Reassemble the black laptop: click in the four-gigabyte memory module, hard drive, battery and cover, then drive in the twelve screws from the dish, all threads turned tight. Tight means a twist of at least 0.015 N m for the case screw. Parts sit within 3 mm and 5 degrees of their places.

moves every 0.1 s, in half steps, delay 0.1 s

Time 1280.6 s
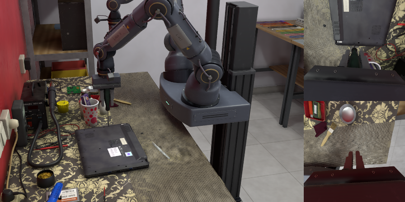C524 R452637704500600500477500597007e520538704 L453662584500600500405500468026e505553554

L502504500500476500500
L502506500
L502506500500508500500
L504506499500546500500
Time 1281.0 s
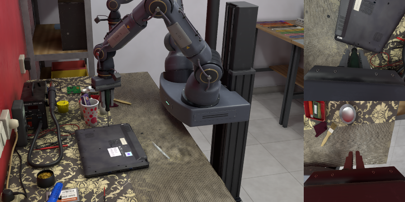C524 R452636704500600500477500597007e520538704 L453663584500600500413500451026e505552557

L504506499500586500500
L504506499500608500500e492520465
L504506499500610500500
L504506497500612500500
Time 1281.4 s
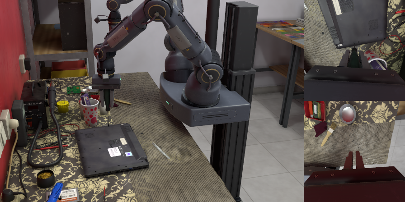C524 R452637704500600500477500597007e520538704 L453663585500600500402500520026e504555551

L504506497500612500500
L504506497500612500500e492524467
L504506497500610500500
L504506497500610500500
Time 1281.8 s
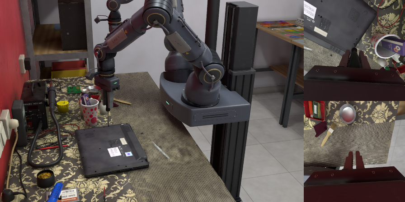C524 R452637704500600500477500597007e520538704 L454663584500600500447500585026e503559544

L504506497500610500500e493526469
L504506497500610500500
L504506497500612500500
L504506497500614500500
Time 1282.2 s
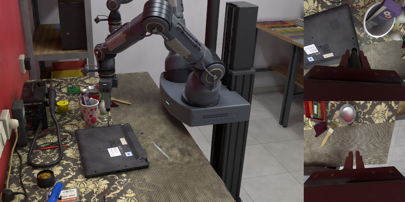C524 R452636704500600500477500597007e520538704 L454663584500600500526500597026e502563539

L502506498500610500500e491532471
L501506496500612500500
L501506496500612500500
L502506498500612500500
